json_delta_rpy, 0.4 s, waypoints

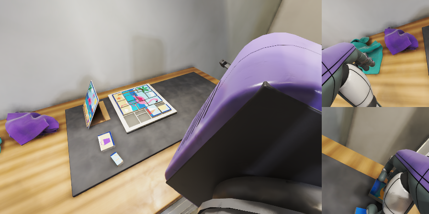R 112 -684 40, 14 -11 -98, -51 -86 2, 30, tips 16 16 107, 16 78 108, 7 43 74, -10 40 66. L 484 -31 206, 0 0 -100, -100 0 0, 96, tips 15 12 123, 21 -106 124, 4 -106 125, -13 -107 122. Base. Head -61 40. Camera 158 -74 404, 38 -67 -64, -87 -49 0

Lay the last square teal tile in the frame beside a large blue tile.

{"right": {"position": {"x": -26.8, "y": -14.5, "z": -12.5}, "rotation": {"roll": 0.0, "pitch": 0.7, "yaw": -5.5}, "thumb": {"thumb_x": 0.1, "thumb_y": 0.0, "thumb_z": 0.0}, "index": {"index_x": -0.5, "index_y": -0.3, "index_z": 0.0}, "middle": {"middle_x": 0.0, "middle_y": 0.0, "middle_z": -0.8}, "ring": {"ring_x": 0.0, "ring_y": 0.0, "ring_z": -0.8}}, "left": {"position": {"x": 0.3, "y": -0.2, "z": -0.4}}, "base": {"forward": 0.3, "left": 0.5, "turn_left": 0.0}}
